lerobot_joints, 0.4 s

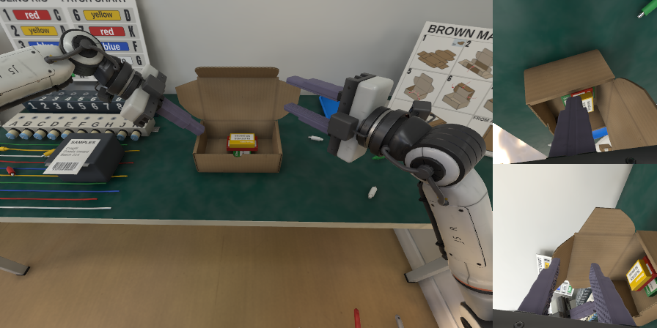R joints 17 30 -11 135 -143 56 -77, 533 -119 1012, 83 53 -15, -17 -1 -98, 44. L joints 90 40 -91 76 -57 62 -71, 577 98 896, 9 -65 -75, 98 -7 18, 0. Torso joints 275. Base. Head -3 49. Camera 149 -4 1241, 66 -3 -75, -5 -100 0
{"right_j1.pos": 16.8, "right_j2.pos": 29.5, "right_j3.pos": -11.1, "right_j4.pos": 134.8, "right_j5.pos": -143.4, "right_j6.pos": 55.9, "right_j7.pos": -76.8, "right_grip.pos": 35, "left_j1.pos": 89.5, "left_j2.pos": 40.3, "left_j3.pos": -90.8, "left_j4.pos": 76.2, "left_j5.pos": -57.4, "left_j6.pos": 62.0, "left_j7.pos": -70.6, "left_grip.pos": 0, "t1.pos": 274.8, "forward.pos": 0.0, "left.pos": 0.0, "turn_left.pos": 0.0, "pan.pos": -2.9, "tilt.pos": 48.6}

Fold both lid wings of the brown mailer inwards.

{"right_j1.pos": 44.4, "right_j2.pos": 28.9, "right_j3.pos": -12.1, "right_j4.pos": 123.6, "right_j5.pos": -129.2, "right_j6.pos": 95.5, "right_j7.pos": -56.0, "right_grip.pos": 35, "left_j1.pos": 99.9, "left_j2.pos": 38.1, "left_j3.pos": -90.4, "left_j4.pos": 69.3, "left_j5.pos": -57.7, "left_j6.pos": 74.2, "left_j7.pos": -63.0, "left_grip.pos": 35, "t1.pos": 275.6, "forward.pos": -0.1, "left.pos": 0.0, "turn_left.pos": 0.0, "pan.pos": -2.9, "tilt.pos": 48.6}
